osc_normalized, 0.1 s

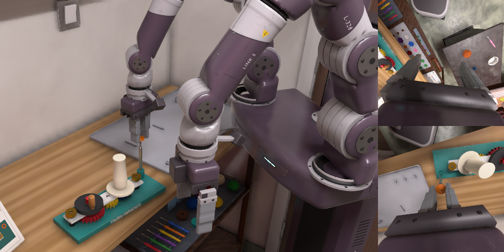R 375 -240 162, 0 0 -100, 86 51 0, 25. L 378 169 233, 0 0 -100, 0 100 0, 94. Base. Camera 623 717 743, -33 -81 -48, -93 36 5

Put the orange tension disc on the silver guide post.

[0.004, 0.000, -0.010, 0.000, 0.000, 0.000, 0.97, 0.000, 0.000, 0.000, 0.000, 0.000, 0.000, -1.00, 0.000, 0.000, 0.000]
